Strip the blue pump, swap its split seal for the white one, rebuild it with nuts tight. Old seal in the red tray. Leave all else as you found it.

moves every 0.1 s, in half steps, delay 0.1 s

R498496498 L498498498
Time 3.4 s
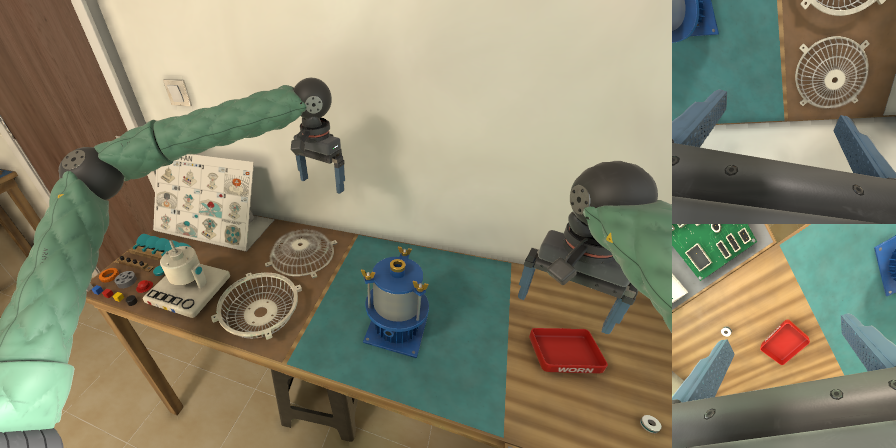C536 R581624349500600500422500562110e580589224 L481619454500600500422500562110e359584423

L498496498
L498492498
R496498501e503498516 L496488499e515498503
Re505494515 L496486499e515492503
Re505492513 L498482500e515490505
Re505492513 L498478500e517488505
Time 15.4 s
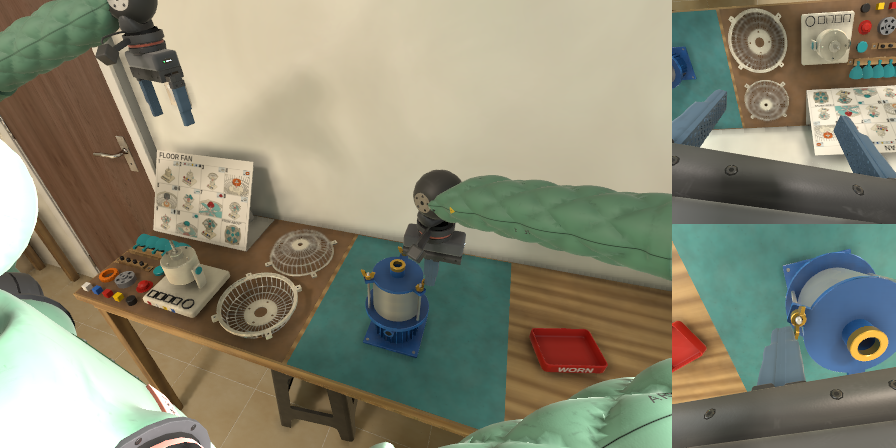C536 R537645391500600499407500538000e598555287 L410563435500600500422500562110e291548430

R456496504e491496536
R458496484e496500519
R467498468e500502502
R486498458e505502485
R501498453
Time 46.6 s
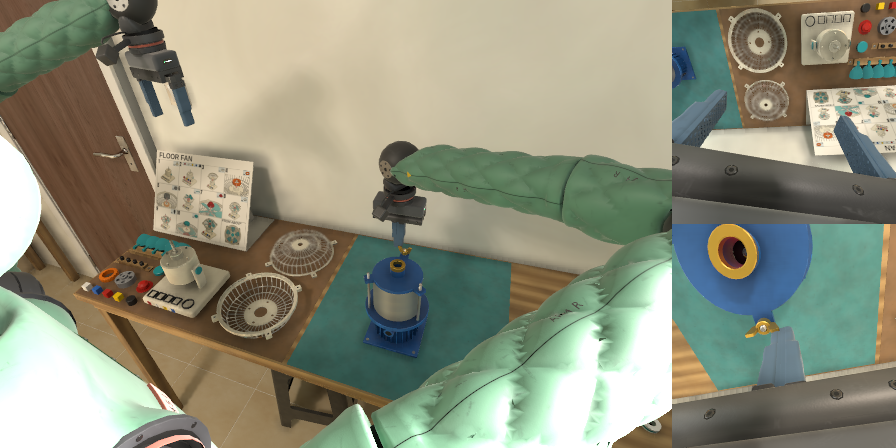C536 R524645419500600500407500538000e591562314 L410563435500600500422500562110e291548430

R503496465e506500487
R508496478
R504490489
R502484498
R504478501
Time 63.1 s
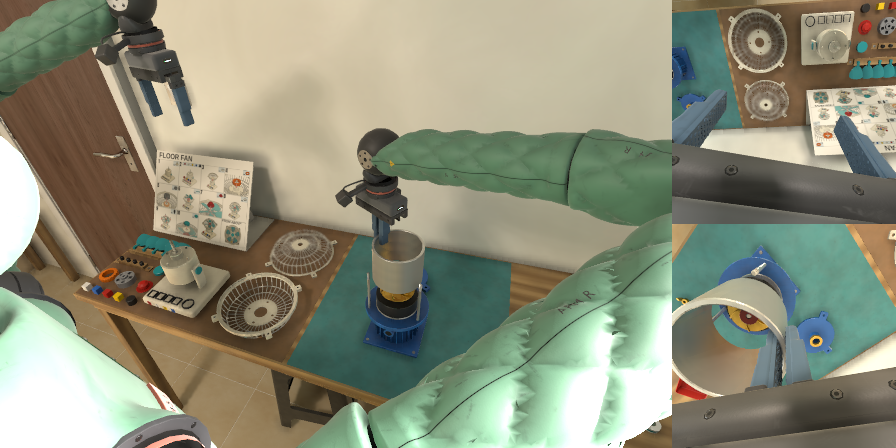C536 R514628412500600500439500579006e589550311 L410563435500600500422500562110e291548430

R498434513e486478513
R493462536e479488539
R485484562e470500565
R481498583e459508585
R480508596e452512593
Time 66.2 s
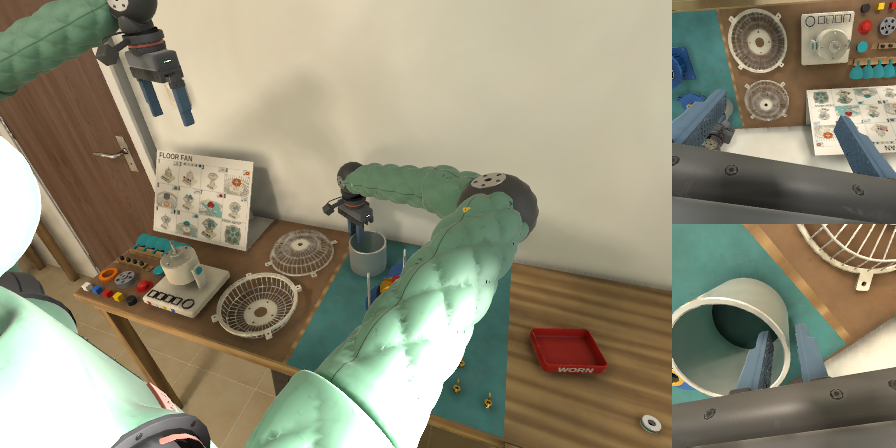C536 R501681474500600500438500579024e554584366 L410563435500600500422500562110e291548430

R499448496500502500500
R501428496500508500500
R501410496500518500500e492456501
R501398494500530500500
R503396483500536500500
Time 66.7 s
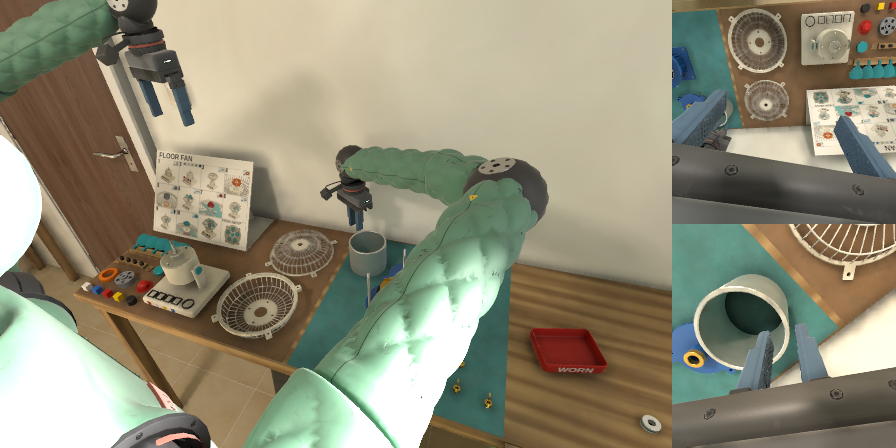C536 R501663474500600500446500584024e556572363 L410563435500600500422500562110e291547430

R510404466500536500516
R519422441500536500500
R524444422500536500500
R528468409500536502500e545470447
R529486405500536502500
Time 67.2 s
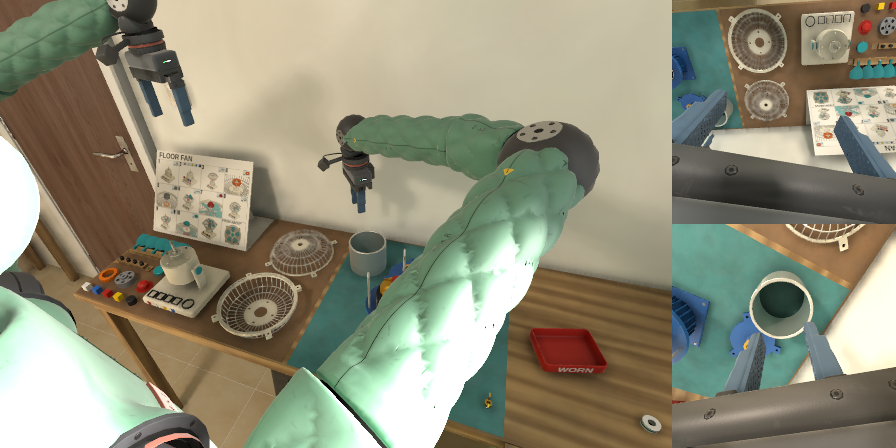C536 R505643460501600500479500598040e567558349 L410563435500600500422500562110e291547430

R528494401498536500500
R530496399498536500500
R528500401500536500500
R530500401500536500500e539488436
R530498399498536500500e538488432
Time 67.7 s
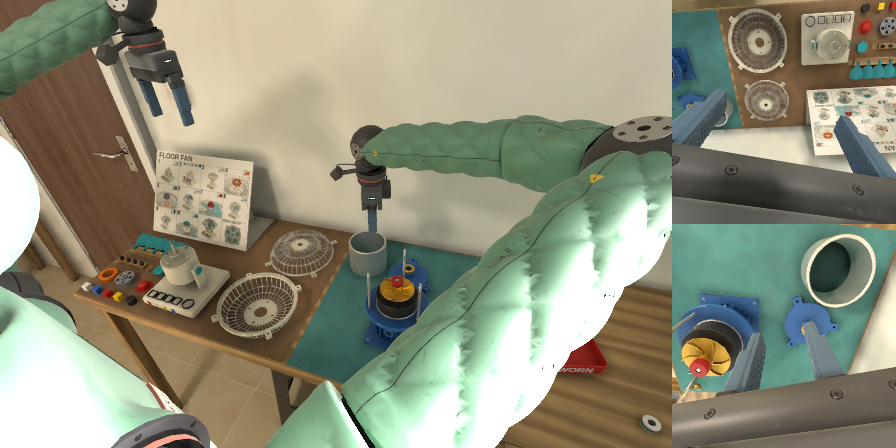C536 R513642433500600501514499599040e581551328 L410563435500600500422500562110e291548430

R528496403498536500500e536492432
R529498405498534500500e536496430
R529500405500534500500e533498429
R524510422500530500500e524504446
R517522442498524500500e518512466
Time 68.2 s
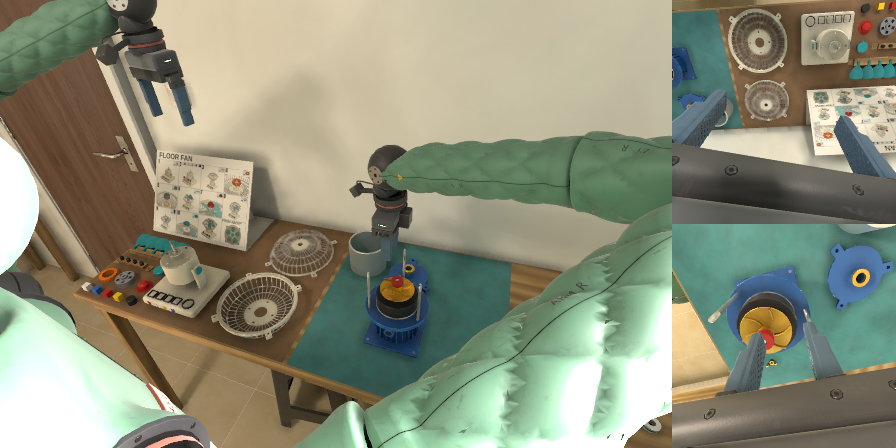C536 R521642407500600501546499589040e590549306 L410563435500600500422500562110e291548430

R510542466498514500500e511524492
R503556485500506500500e506532511
R501550496e502528520
R502536498
R501516496
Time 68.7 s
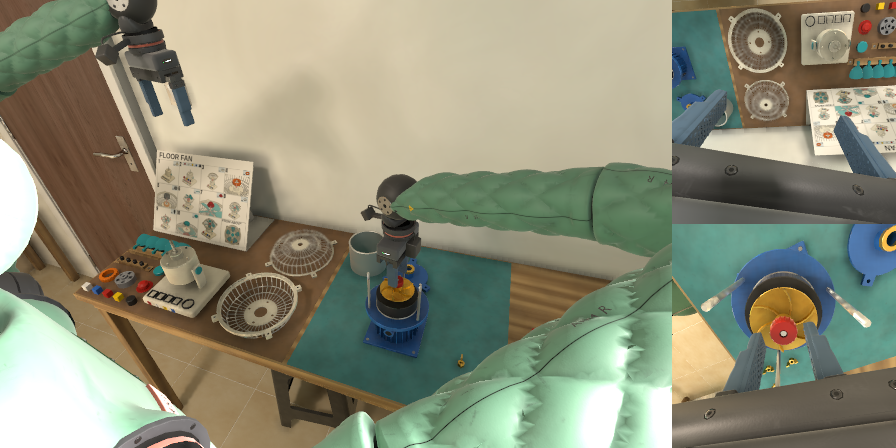C536 R523655401500600500554500584040e592554306 L410563436500600500422500562110e291548430

R501506494
R499500496
hold
R500498498500500500476
hold
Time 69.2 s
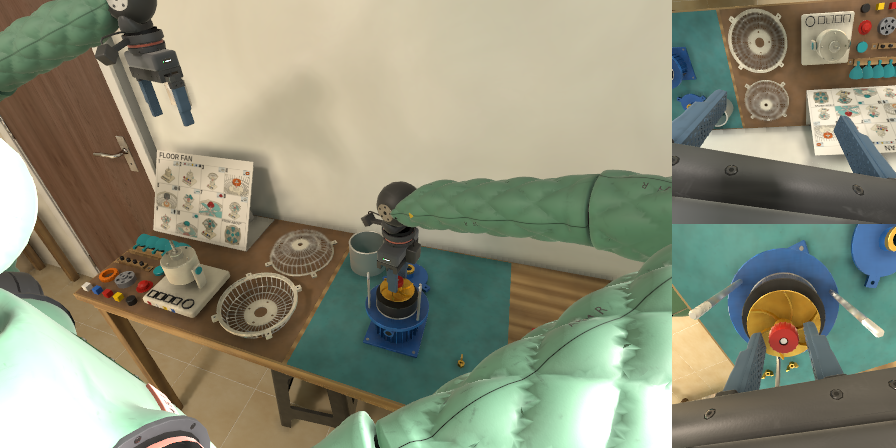C536 R523656401500600500554500584040e592555306 L410563435500600500422500562110e291548430

hold
hold
hold
hold
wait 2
R502496498500458500500
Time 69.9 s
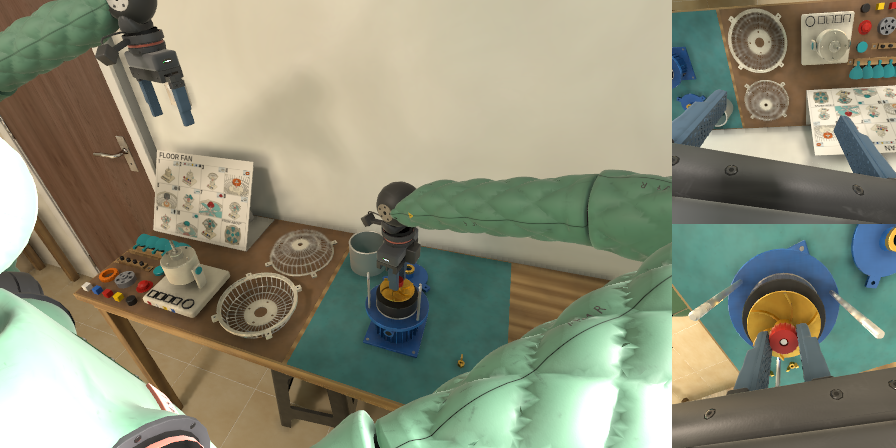C536 R522657401500600500554500584026e592555306 L410563435500600500422500562110e291548430

R502496498500418500500e501514506
R502496498500406500500
R502496498500402500500e501514506
R502496498500404500500
R502496498500402500500e501516508
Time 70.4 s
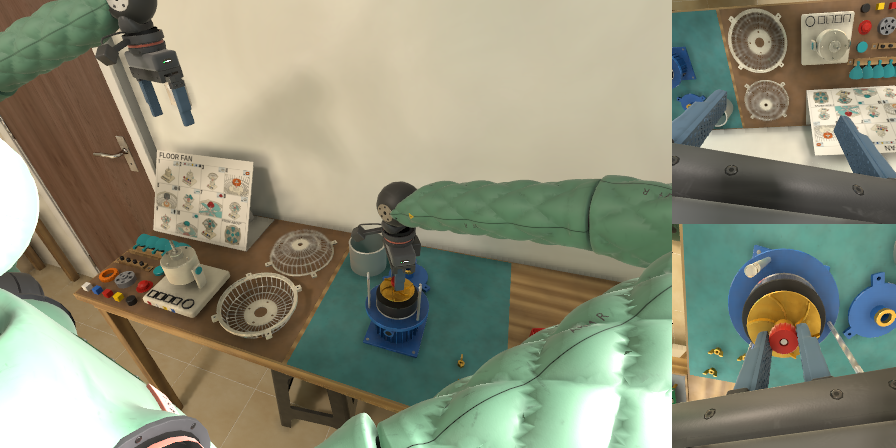C536 R522657401500600500471500596026e593558305 L410563435500600500422500562110e291548430

R502496498500404500500
R502496498500404500500e500512508
R502496498500404500500
R502496498500402500500e500512508
R502496498500404500500
